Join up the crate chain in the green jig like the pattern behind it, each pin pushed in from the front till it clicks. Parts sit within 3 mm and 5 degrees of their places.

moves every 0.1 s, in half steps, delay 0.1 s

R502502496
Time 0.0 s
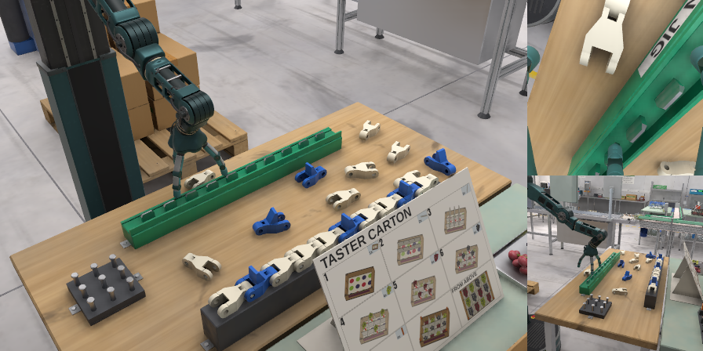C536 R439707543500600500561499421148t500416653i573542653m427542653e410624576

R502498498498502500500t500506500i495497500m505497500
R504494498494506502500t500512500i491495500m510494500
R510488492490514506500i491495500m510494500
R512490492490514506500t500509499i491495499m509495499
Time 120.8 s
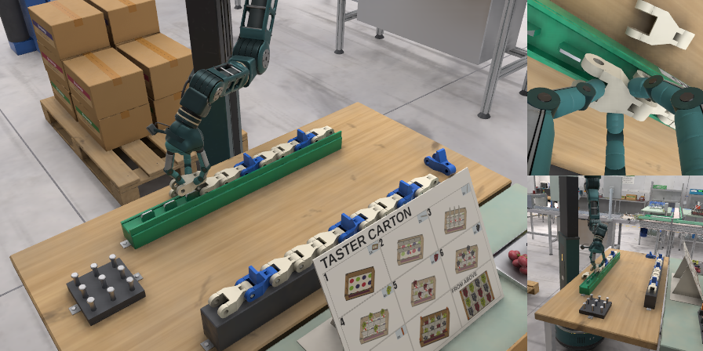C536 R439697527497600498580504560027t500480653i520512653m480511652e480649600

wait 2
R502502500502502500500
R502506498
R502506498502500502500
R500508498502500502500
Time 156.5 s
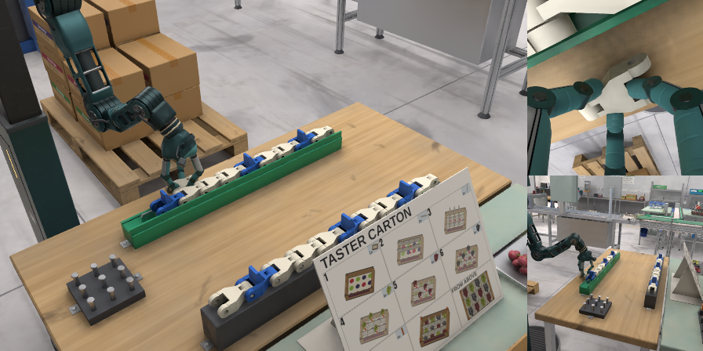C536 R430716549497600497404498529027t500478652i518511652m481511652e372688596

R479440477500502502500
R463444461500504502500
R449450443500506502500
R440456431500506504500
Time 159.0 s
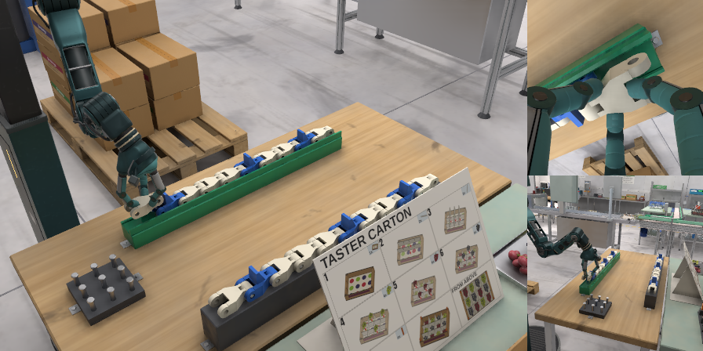C536 R414698508498600499408499539027t500478652i518511652m481511652e374673567

R500514500
R500522502
R500526502
R500526500
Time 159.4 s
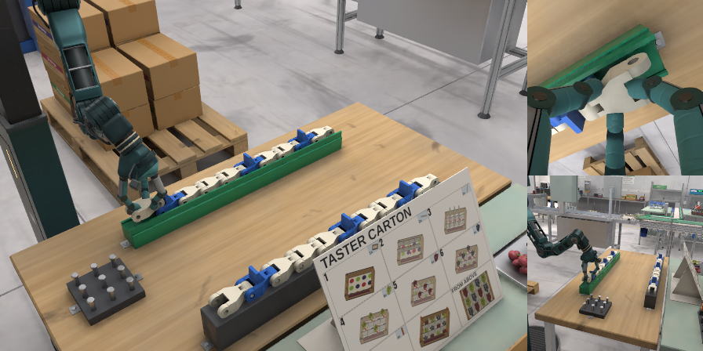C536 R414701508498600499408499539027t500478652i518511652m481511652e374674568

R500524500
R500518500
R500510500
hold
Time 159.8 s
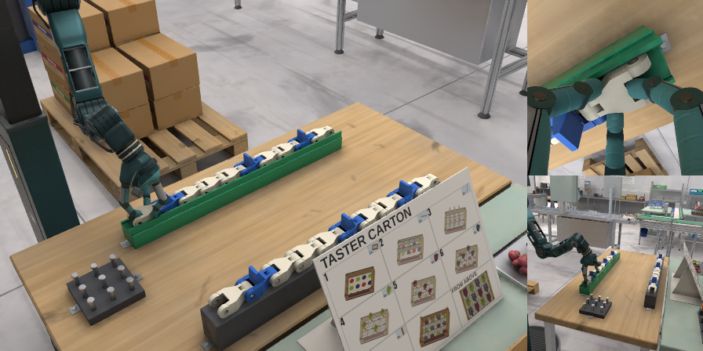C536 R414706508498600499408499539027t500478652i518511652m481511652e373675570

hold
R500502500t500506497i492495496m508495496
Rt500499500i499500500m501500500
Ri501500500m499500500
Rt500498500i501501500m499501500
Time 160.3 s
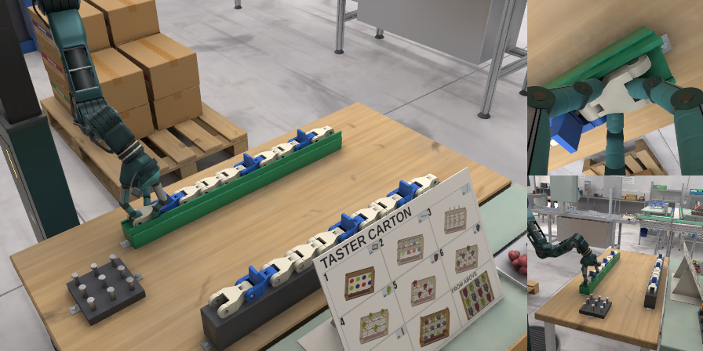C536 R414706508498600499408499539028t500478652i519511652m480511653e373675570

Rt500498500i502501500m498501500
Rt500496501i502501500m498501500
Rt500491501i507504500m493504500
Rt500488501m492505500
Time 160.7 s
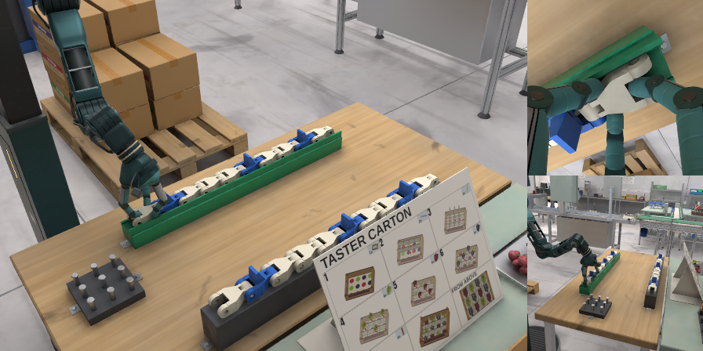C536 R414706508498600499408499539031t500477651i521512652m479512653e373675570

Rt500487502i505503500m491505500
Rt500487502m496503500
R504498498t500487503m500500499
R502494500t500491502m502499500
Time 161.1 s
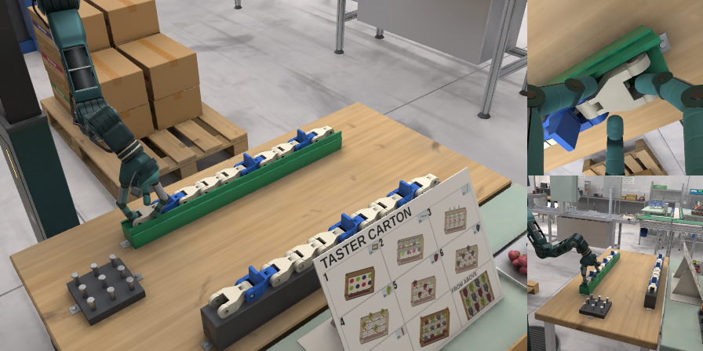C536 R414706508498600499408499539047t500469651i527516652m471517652e373675570

R500478498500502500500
R496456494t500505500
R490444480500508500500t500507499i495497500m504498500
R483442460500514500500t500513499i491495500m508495500
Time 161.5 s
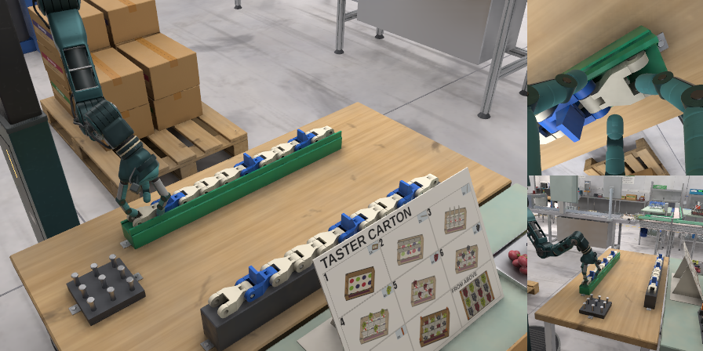C536 R414702508498600499408499539051t500461653i527516652m472516652e373674569

R475446441502522500500t500513499i496498500m509495500
R470452427502528500500t500511500i496497500m504498500
R466456419500530500500t500505500i497498500m503498500
R464458417500532498500i496498499m503498499
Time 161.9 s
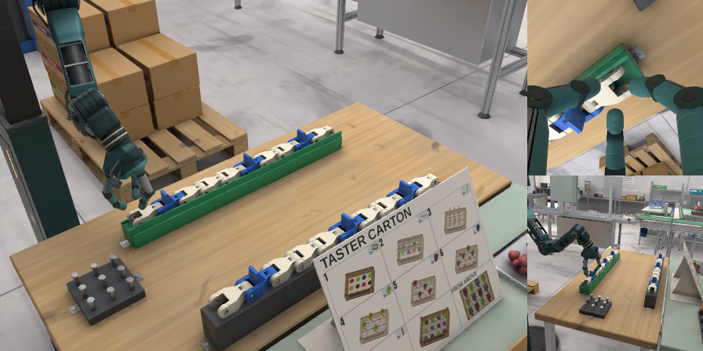C536 R409690497498600500415499552031t500476652i521512652m480512653e374666559

R464458421500530498500t500505498i491495497m509495497
R466458425498528498500t500502499i498499499m502499499
R471464437498524500500t500500501i501501501m499501501
R481476456498518500500t500498501
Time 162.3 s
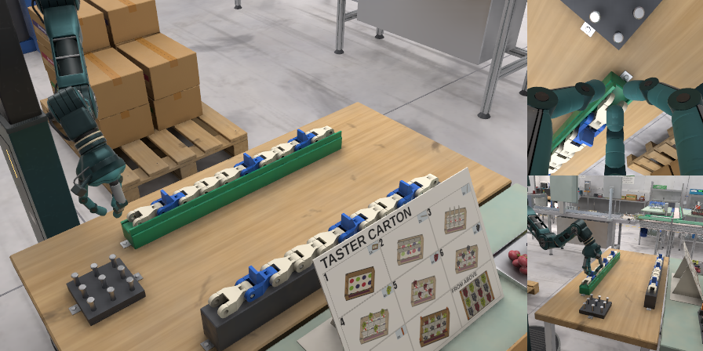C536 R402682480500600501428499569019t500481651i515509651m485508651e372653548

R491486476498510500500
hold
hold
R500500502500500500500
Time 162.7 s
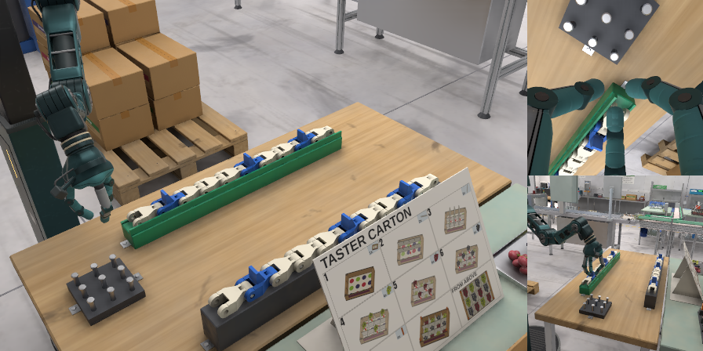C536 R399678474500600500434500576025t500479652i518511653m482510653e371648545

hold
R500504500
R500516500e500516500
R500532500e500534500
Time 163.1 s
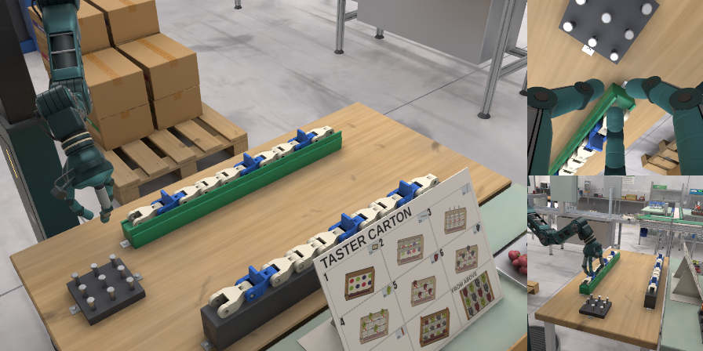C536 R399679474500600500434500576026t500479652i518511653m482510653e371648545

R500546500e500548500
R500554500e500550502
R500556500e498550504
R500548500e500546502
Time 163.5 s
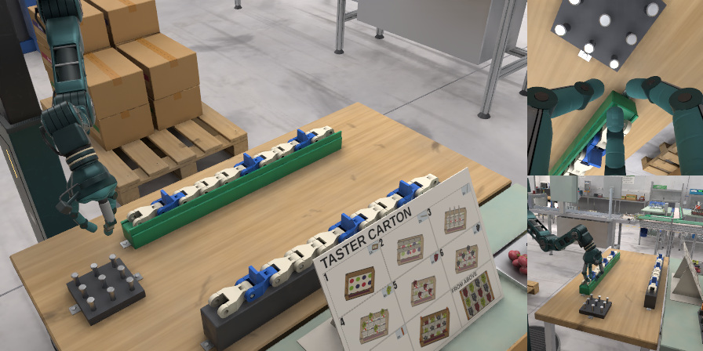C536 R399689474500600500434500576026t500479652i518511653m482510653e371656545

R500544500e500546500
R500544502e500546500
R500544502e500546500
R500534500e500542498
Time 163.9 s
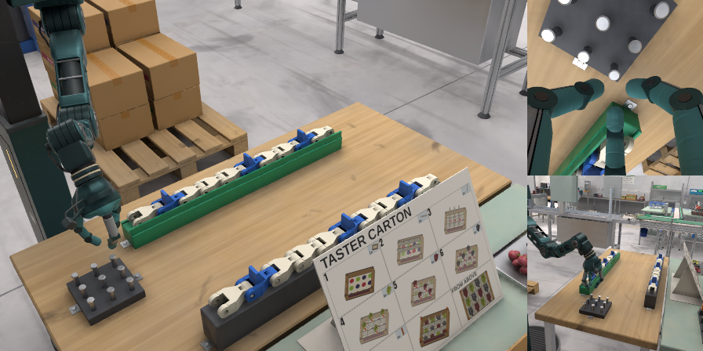C536 R399699474500600500434500576026t500479652i518511653m482510653e371666545

R500520500e500528496
hold
hold
hold
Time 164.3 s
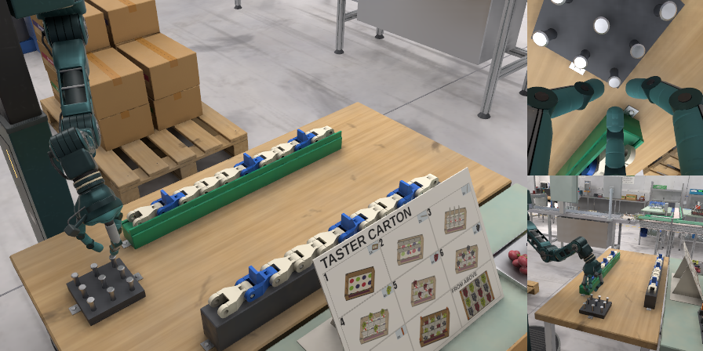C536 R399702474500600500434500575026t500479652i518511653m482510653e371672545

hold
hold
R500506500
R500514500
R500526500
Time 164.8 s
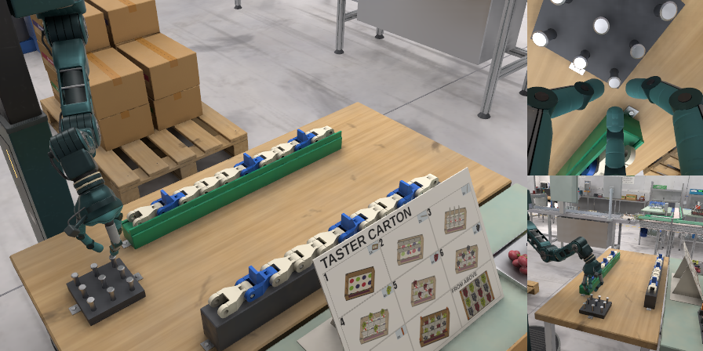C536 R399703474500600500434500576026t500479652i518511653m482510653e371672545

R502534500
R502534500
R500526500
R500518500
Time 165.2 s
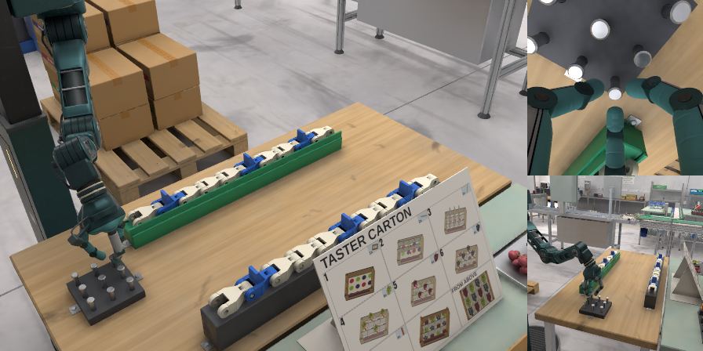C536 R399709474500600500434500575026t500479652i518511653m482510653e371674546

R500510500
hold
hold
Rt500505500i496497500m505497500
hold
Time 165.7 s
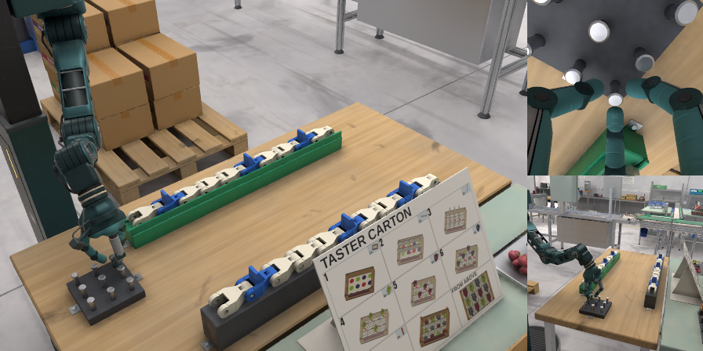C536 R399711474500600500434500575026t500479652i518511653m482510653e371675547

Rt500505500i495497500
Rt500505500i495497500m505497500
Rt500505500i495497500m505497500
Rt500505500i495497500m505497500
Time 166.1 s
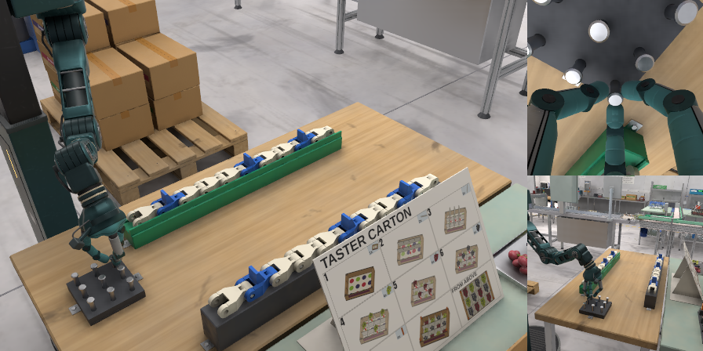C536 R399711474500600500434500576014t500484652i514508653m487508653e371675547

Rt500503498i495497497m505497497
Rt500507496i489494493m511494493
Rt500512492i483490488m516491488
Rm516491489
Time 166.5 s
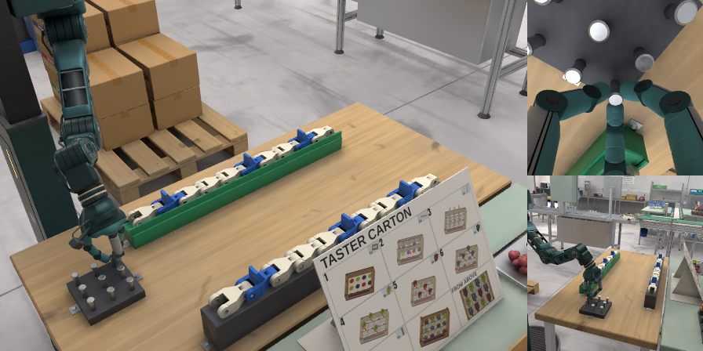C536 R399711474500600500434500576011t500486653i512507653m488507653e371675547

hold
Rt500511495m515492491
hold
hold
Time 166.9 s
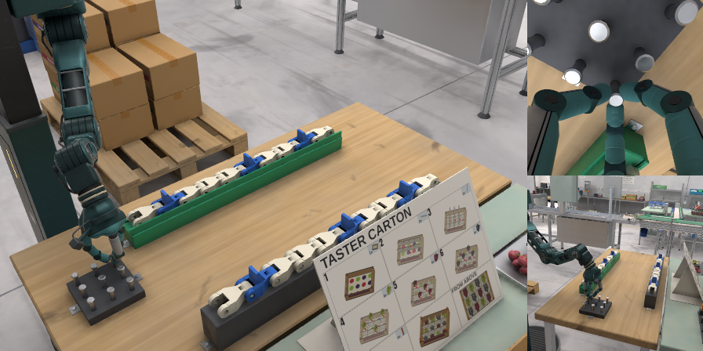C536 R399711474500600500434500576010t500487651i512507652m489506652e371675547

R500494500
R500488502
R500474502
R502464502498500500500
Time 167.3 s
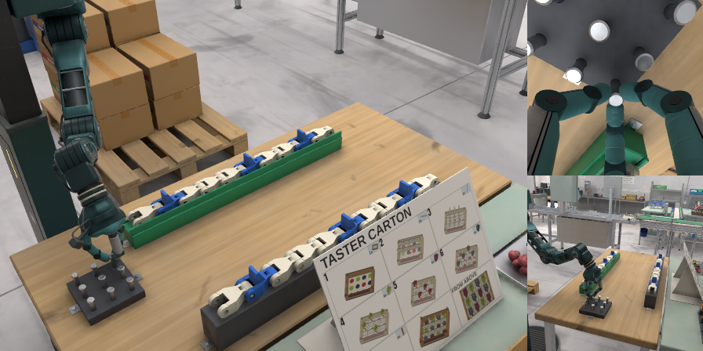C536 R399711474500600500434500575010t500487652i512507652m489506652e371675546

R514456512494496500500
R529454529488492502500
R551460549482486506500
R566468566474482507500
